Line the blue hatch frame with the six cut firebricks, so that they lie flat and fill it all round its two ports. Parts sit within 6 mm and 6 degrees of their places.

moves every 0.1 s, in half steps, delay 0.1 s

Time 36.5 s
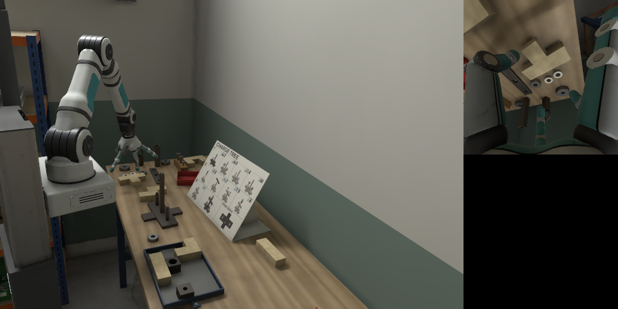C520 R390670657502598522442483580116t500434647i613464629m539553647r461553647l388463629e385535577

R503582503467500503500
R503572503473500503500
R501556498
R500538496
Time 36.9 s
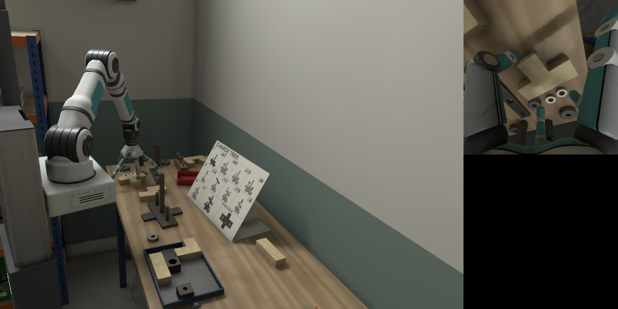C520 R390686657500600501443499582116t500434647i613464629m539553647r461553647l388463629e386547588

R499518497
R501504498500500500500
hold
Rt500504500m499499500r501499500
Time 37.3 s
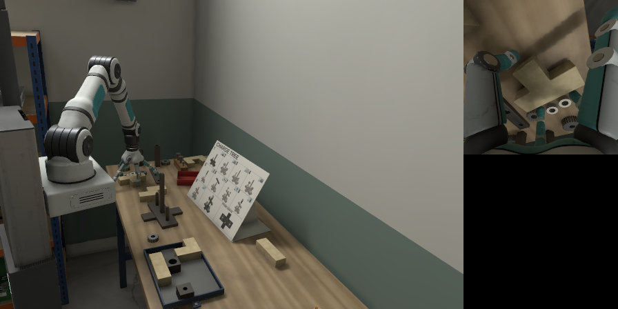C520 R390691657500600500443500582116t500434647i613464629m539553647r461553647l388463629e386551591

R499498497t500507500m497497500r503496500
Rt500506500
Rt500502500m497497500r503496500
Rm497496500r503496500
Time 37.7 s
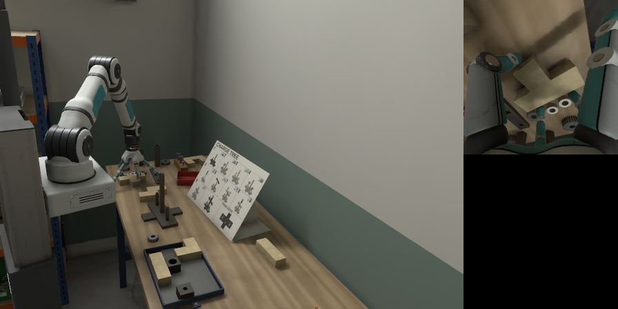C520 R390691657500600500443500582107t500440647i613464629m537551647r464550647l388463629e386551591

Rt500501500r503496500
Rt500503500m497496500r503496500
Rt500504500m497496500r500499500
Rt500505500m497496500r499500500
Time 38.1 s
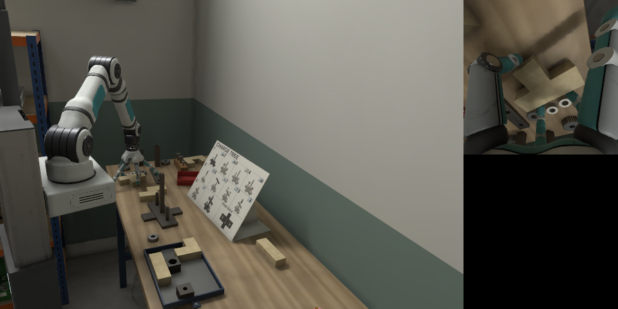C520 R390691657500600500443500582101t500441647i613464629m534547647r466547647l388463629e386551591

Rt500505500m500499500r499501500
Rm498497500r503497500
Rt500513498i498500502m493490498r508489498l502501502
Rt500521495i495501505m488482496r512483496l504502504
Rt500524494i493502506m487480495r512482496l506502505
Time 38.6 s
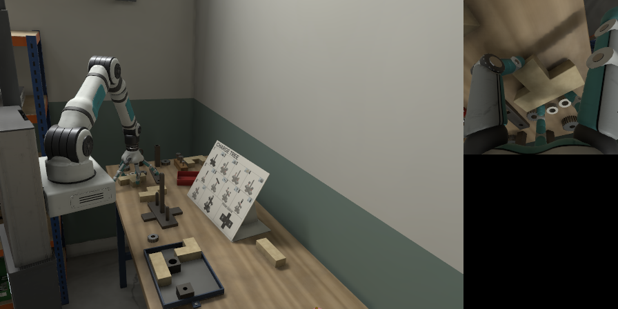C520 R391691657500600500443500582094t500445647i612464630m532545647r468545646l388464630e386551591

Rt500526493i492503506m487479495r513481496l506502505
Ri494502505r512481496l506502505
Ri497501503l506502505
Rl506502504
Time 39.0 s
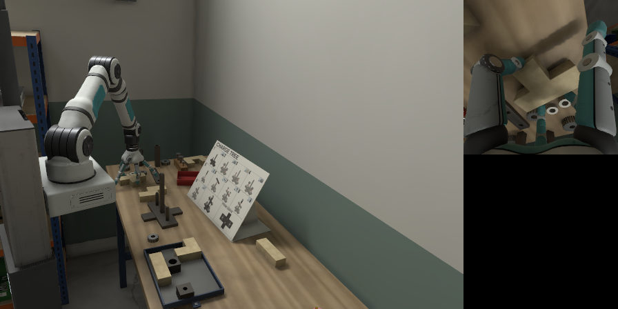C520 R390691657500600500443500582092t500446646i601467640m531544646r469545646l396466637e386551591

Ri499500500l506502504
R501494496i497501502m488479495r511481496l507502504
R511476487i495501503l507502504
R524456475i495502503l507502504
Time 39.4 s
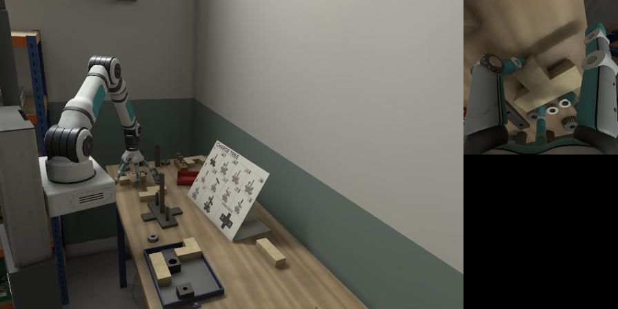C520 R391690656500600500443500582092t500446646i598468641m531544646r469544646l404469642e386550590

R543444461503502499500i497501502l506502503
R558440447507502498500
R573438436521502495500i498501501m489478495r510480496l503501502
R585440427533502491500i499500500
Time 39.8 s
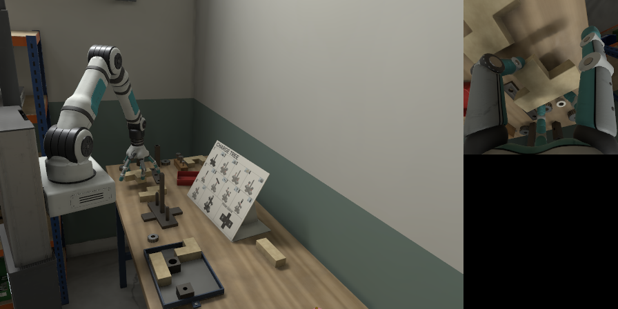C520 R403678647502600507444495583092t500446646i594469643m531544646r469544646l410471645e391536578

R590444425534504489500
R592446426528504487500i499500500l501500500
R596448432518504487500i497501501
R599450437511504489500
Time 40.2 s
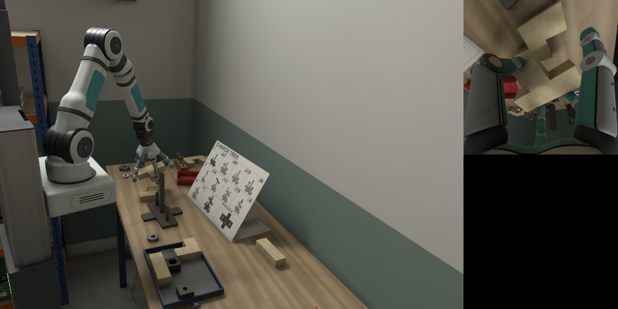C520 R421668633509596527445482581092t500446646i593470643m531544646r469544646l411471645e395526563

R605454443504506489500i497501501m489478495r509480496
R608456447500506489500
R613458451497506492500
R615462449495506492500
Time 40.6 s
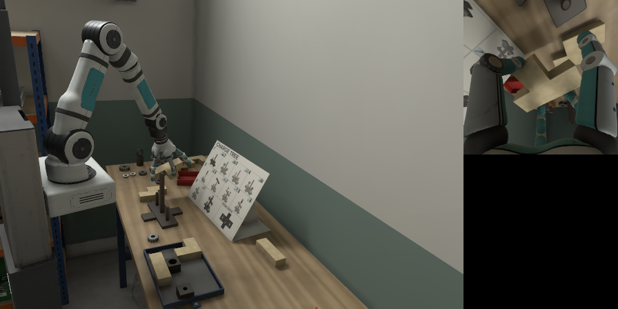C520 R447658621518594529447485583092t500446646i589471645m531544646r469544646l411471645e401519548

R613466444495506492500
R604470434494506493500
R580478413494506493500m490478495
R554486392493506495500
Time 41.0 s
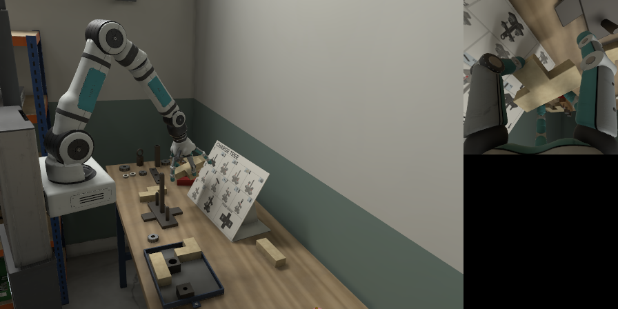C520 R467652609523594525449490586092t500446646i589471645m531544646r469544646l411471645e405519544

R525496377493506495500
R505504374493506497500
R489512372492506499500
R482518373491506501500
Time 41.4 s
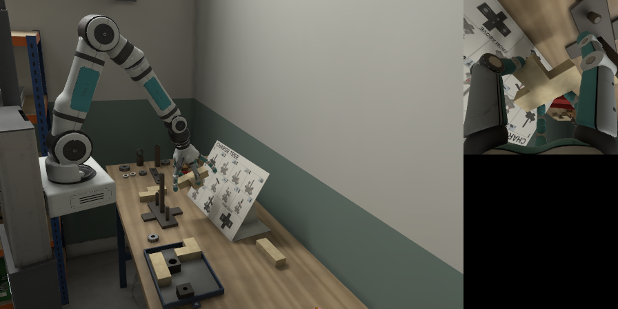C520 R471652583526595520452495588092t500446646i589471645m532544646r469544646l411471645e403515534

R478526376489506502500
R476530376486506508500m491478495r508480496
R478534378485504516500
R479538381483504523500
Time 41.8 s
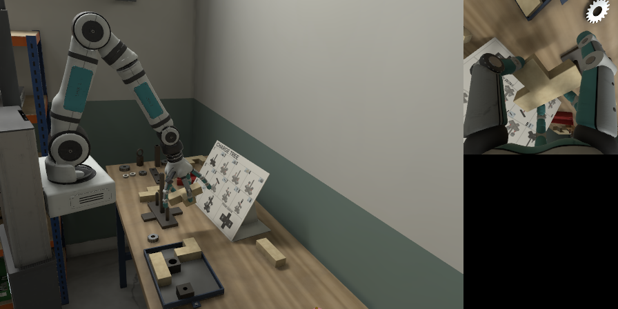C520 R466659554521597510456500590092t500445646i589471645m532544646r469544646l411471645e401514525

R480542383483504528500
R480544388486502527500
R481544397490500522500
R481540409494500515500
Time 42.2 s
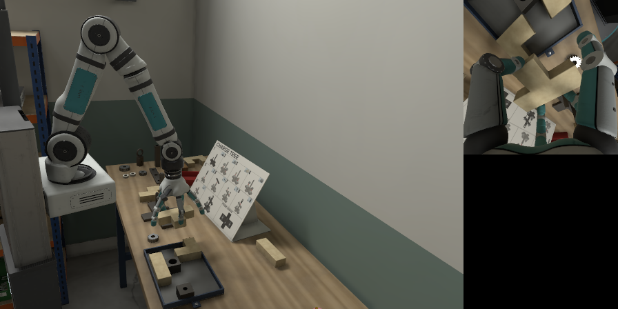C520 R461669530504600501457501590092t500445646i589471645m532544646r469544646l411471645e412517521

R484536423
R485534437497500503500r507479496
R488532453
R493528467
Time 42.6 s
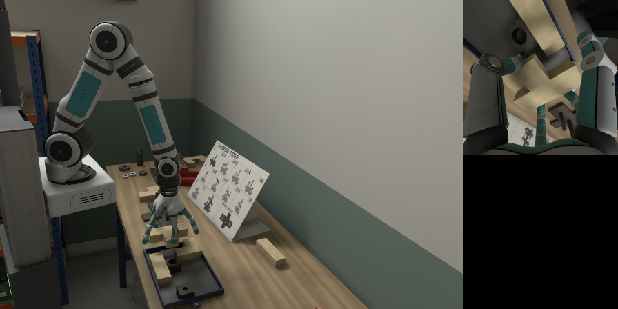C520 R459676517500600500457500590092t500445646i589471645m532543646r469544646l411471645e418519517

R496516482
hold
hold
hold
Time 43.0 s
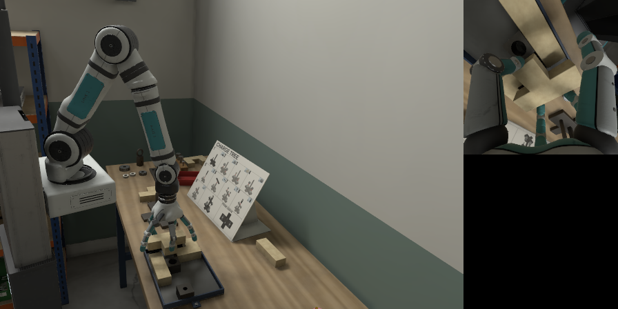C520 R458679514500600499457501590092t500445646i589471645m532543646r469543646l411471645e422521515

Rm492478495r506480496
hold
R499498502
hold
hold
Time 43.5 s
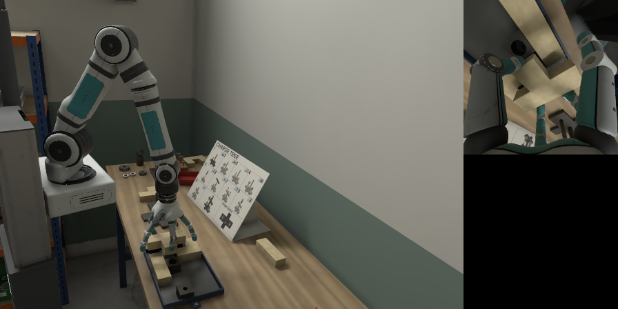C520 R458679514500600499457501590092t500445646i589471645m532543646r469543646l411471645e422521515

R498498499
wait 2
R498502499499500502500
R498504499498500506500
R500504500499500508500
R500506500500502506500
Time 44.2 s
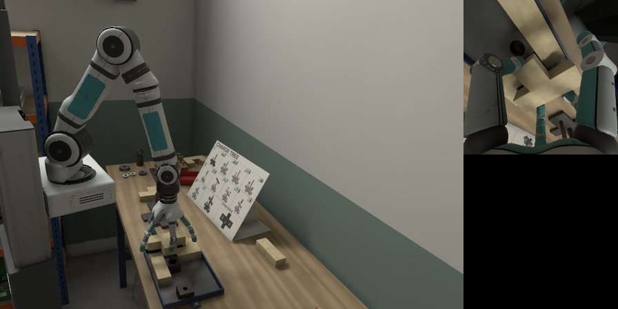C520 R458680514497600498457501590092t500445646i589471645m532543646r469543646l411471645e423522516

R500508500m493477495r505481497
R498510499499500502500
R500506500
R504500501
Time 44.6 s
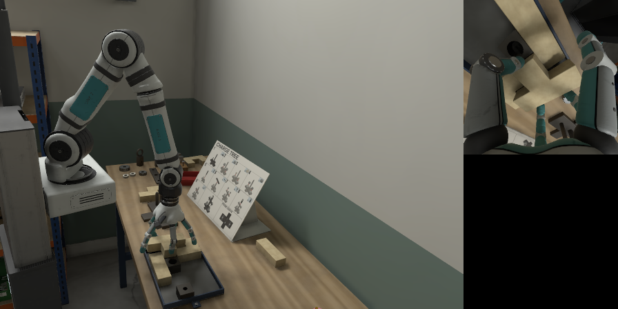C520 R458682514495600498458500591092t500445646i589471645m532543646r468543646l411471645e427524516

hold
hold
R498500499501500496500
R496502499502500494500
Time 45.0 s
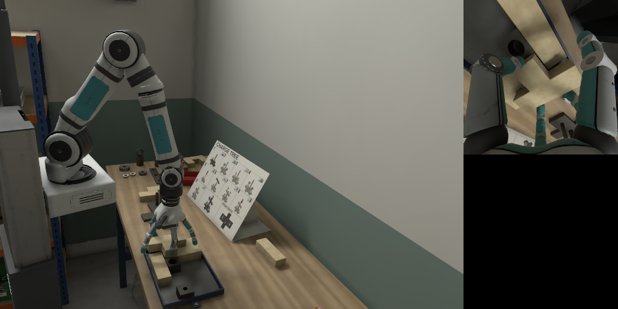C520 R458682515496600498458500591092t500445646i589471645m532543646r469543646l411471645e427524516

R495502496503500493500
R497502497503500493500
R498504499
R498510499
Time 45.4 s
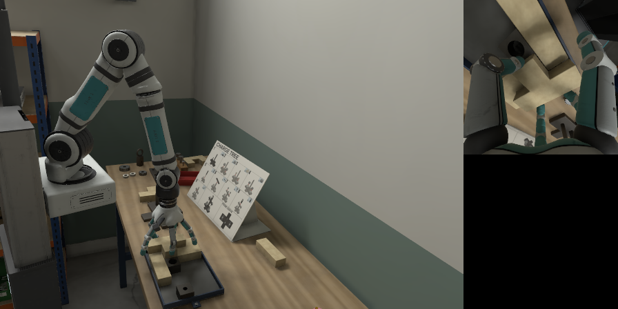C520 R458684514500600500458500591092t500445646i589471645m532543646r469543646l411471645e427524515

R498514499
R498514499
R498508499
R498504499r504481497
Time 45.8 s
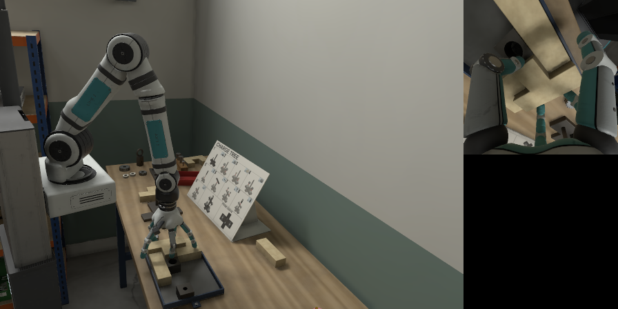C520 R458687514500600500458500591092t500445646i589471645m532543646r469543646l411471645e430526515

R498500499
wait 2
R498498499t500514498m496489498r503491499
Rt500501500m500500501r500499500
Rt500499500m501500500r499500500
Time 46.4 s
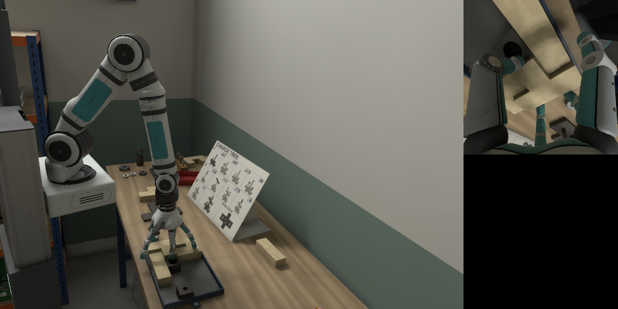C520 R458687514500600500458500591094t500444646i589471645m532544647r468544647l411471645e431526515

Rm501500500r499501500
Rt500500499m501500500
Rt500499500i504499498m502502500r499502500l496499498
Rt500495500i514496492m503505500r497505500l486496492
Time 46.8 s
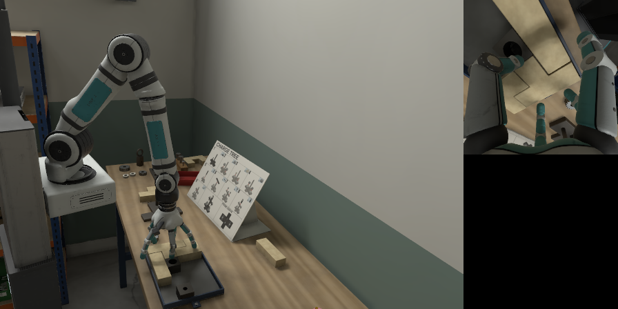C520 R458687514500600500458500591095t500443646i589471645m533544647r467545647l411471645e430526515

Ri516495491r497504500l484495491
Ri513496492l485495490
Ri511496492l489496492
R498484506t500502501i508497493m498497500r502497500l492497493
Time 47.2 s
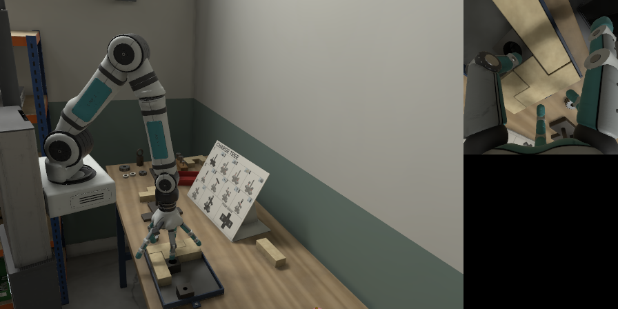C520 R458687514500600500458500591105t500439646i605466636m535549647r465549647l394466635e430526515

R494454515500502500500t500505501m496494500r504494500
R491424531500512500500t500509500i503499497m494491500r506491500l497499497
R486406548500526500500t500510500m493491500r507491500
R486400565502540501500t500511500m494492500r506492500
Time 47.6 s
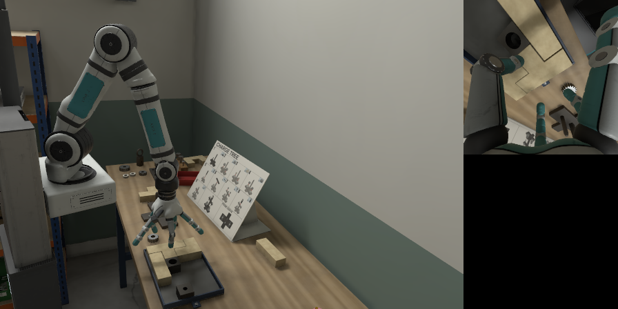C520 R457676519500600499464501593090t500446647i612463630m531542647r469542647l388463629e421520517

R488398577502550501500t500505500m497496500r503496500
R496400584503558499500t500505500m498497500r502497500
R503406589504562495500t500503499m498497499r502498499l500500501
R508420591511562489500t500508498i497501503m496494498r504495498l503501503
